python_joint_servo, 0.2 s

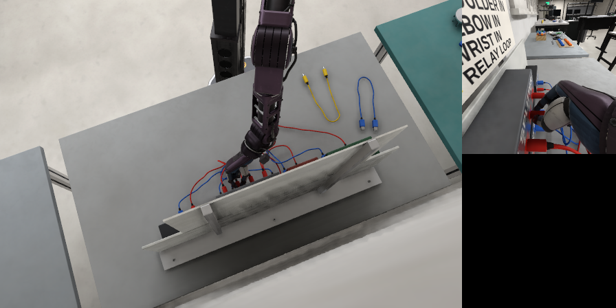R joints -11 88 -75 73 45 -37 -137, 28 -701 1010, 24 -60 -76, -97 -22 -13, 0, tips 8 32 103, 13 50 106, 6 38 52, -8 36 47, -18 35 43. Torso joints 924. Base. Camera 55 -929 2058, -6 30 -95, 99 15 -2
arm.servo_j([-0.199, 1.531, -1.317, 1.268, 0.788, -0.640, -2.390])
arm.gripper.move(0.000)
arm.move_thumb(0.008, 0.032, 0.103)
arm.move_index(0.013, 0.050, 0.106)
arm.move_middle(0.006, 0.038, 0.052)
arm.move_ring(-0.008, 0.036, 0.047)
arm.move_little(-0.018, 0.035, 0.043)
torso.move(0.924)
base.move(0.000, 0.000, 0.000)

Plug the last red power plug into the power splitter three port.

arm.servo_j([-0.190, 1.515, -1.310, 1.238, 0.772, -0.650, -2.417])
arm.move_thumb(0.020, 0.057, 0.090)
arm.move_index(0.019, 0.021, 0.091)
base.move(0.000, 0.000, 0.001)
